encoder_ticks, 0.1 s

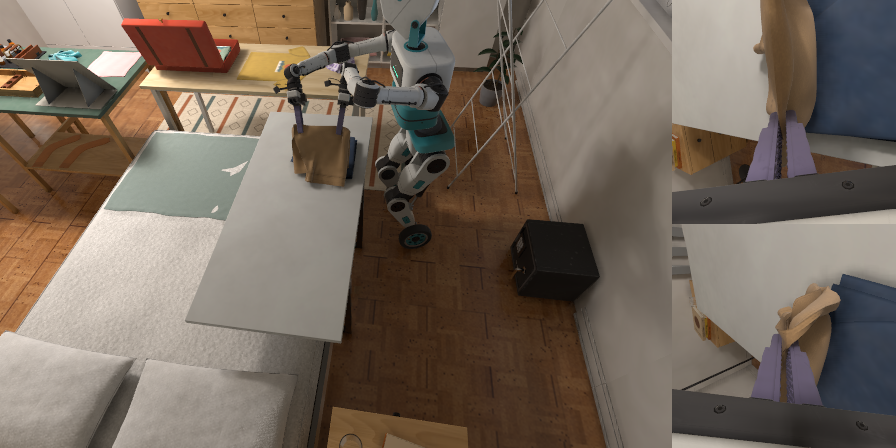R joints 80 7 -70 49 -72 69 48, 595 104 963, -1 72 -69, -24 -68 -70, 7. L joints 109 16 -105 111 -92 105 77, 426 146 965, 27 49 -83, -15 -83 -54, 7. Torso joints 335. Base. Camera 566 1469 2039, -4 -60 -80, -99 13 -4
2959,2123,1246,2608,1223,2831,2598,7,3290,2235,850,3308,1005,3239,2919,7,335,0,0,2048

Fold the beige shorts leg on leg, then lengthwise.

2956,2134,1246,2622,1223,2829,2602,5,3288,2225,851,3304,1008,3241,2925,6,335,0,0,2048
